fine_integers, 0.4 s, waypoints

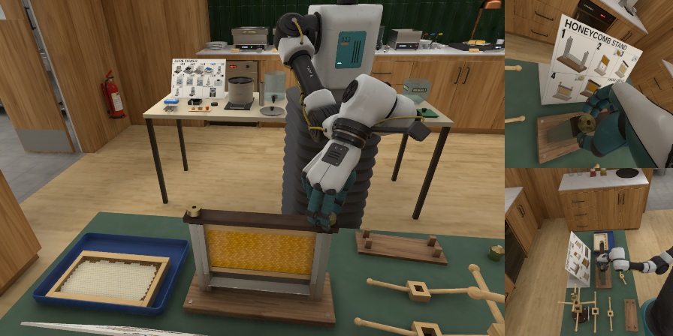R 607 -219 249, 0 1 -100, 64 -77 -1, 33, tips 13 23 124, 24 71 125, 5 70 124, -10 40 58, -22 40 53. Base. Camera 1013 -396 599, -86 7 -50, 9 100 -2
60703,-21857,24884,-29433,-10726,7,3266,1325,2285,12380,2402,7088,12493,525,7015,12434,-968,4019,5824,-2179,3969,5323,0,0,0

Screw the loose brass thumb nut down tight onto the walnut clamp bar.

60590,-22059,24914,-21615,-22764,-60,3926,1425,1985,12480,2397,7401,12500,625,7415,12534,-964,4087,6383,-2188,3976,5669,-4,-7,-5
